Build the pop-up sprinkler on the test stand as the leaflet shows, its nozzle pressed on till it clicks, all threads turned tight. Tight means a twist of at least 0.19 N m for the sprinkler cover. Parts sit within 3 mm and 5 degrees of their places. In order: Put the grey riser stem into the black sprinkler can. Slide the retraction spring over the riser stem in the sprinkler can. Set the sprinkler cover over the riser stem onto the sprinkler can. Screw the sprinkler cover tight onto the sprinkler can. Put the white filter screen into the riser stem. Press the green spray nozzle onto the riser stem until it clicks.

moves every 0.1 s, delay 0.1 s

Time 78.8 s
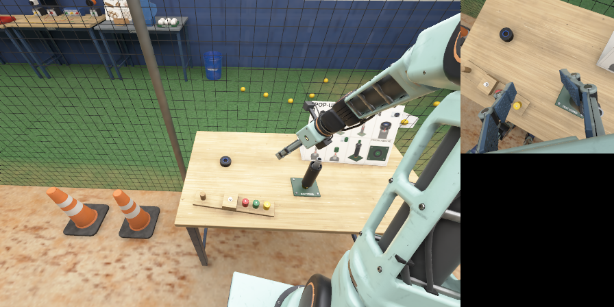C547 R553634376472590533576500565085e556513291

R466511514497483496500
R467511515497483496500
R469512515497483496500
R470514515498483496500
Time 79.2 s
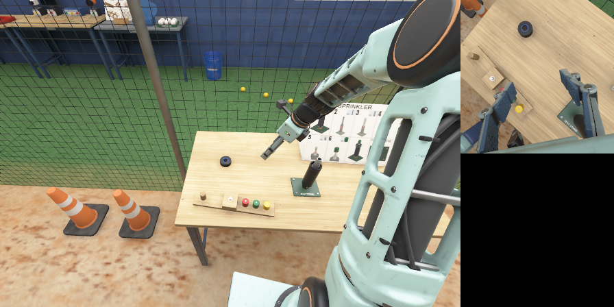C547 R539639383471594519557501582085e552519302

R470516515498483495500
R471516515498483495500
R471517516499483495500
R473518516499483495500
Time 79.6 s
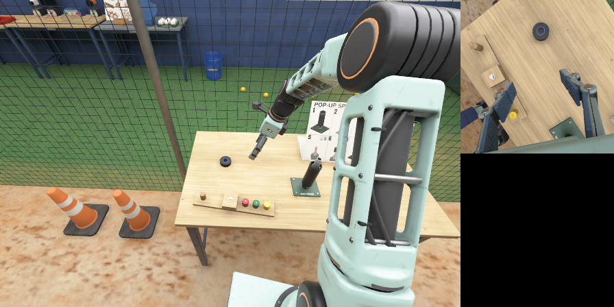C547 R526646390474596508533501594085e545527314

R473518516499483495500
R474519516500484495500
R474521517501483495500
R476522517501483494500
